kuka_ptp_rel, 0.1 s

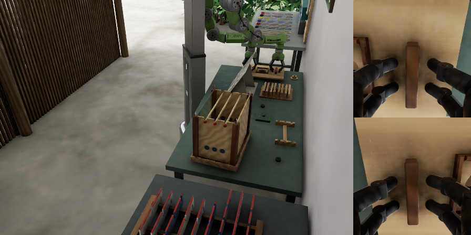R joints -20 25 16 38 152 95 21, 555 -26 48, 0 0 -100, -87 49 0, 35, tips 18 -26 146, 18 26 147, -18 26 147, -18 -26 147. L joints -23 -17 25 85 143 113 137, 371 76 47, 0 0 -100, -87 49 1, 36, tips 18 26 147, 18 -26 147, -18 -26 147, -18 26 147. Torso joints 780. Base. Camera -636 -2135 1085, 14 83 -54, 98 -19 -4

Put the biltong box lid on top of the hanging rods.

R: GRIP(32.9)
R: SET_thumb({thumb_x 0.0, thumb_y 2.2, thumb_z 0.0})
R: SET_index({index_x 0.0, index_y -3.3, index_z -0.1})
R: SET_middle({middle_x 0.0, middle_y -2.9, middle_z -0.1})
R: SET_ring({ring_x 0.0, ring_y 2.8, ring_z -0.3})
L: GRIP(32.6)
L: SET_thumb({thumb_x 0.0, thumb_y -4.1, thumb_z 0.0})
L: SET_index({index_x 0.0, index_y 2.7, index_z 0.1})
L: SET_middle({middle_x 0.0, middle_y 4.1, middle_z 0.0})
L: SET_ring({ring_x 0.0, ring_y -4.1, ring_z 0.1})
